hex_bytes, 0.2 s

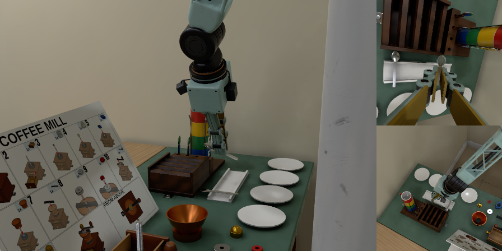R 86 338 1098, 16 89 43, 29 -46 84, 6. Base. Camera 454, 0 25 97, 100 1 0

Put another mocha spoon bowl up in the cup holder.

84386F7DB7E59A189AFFF800800800
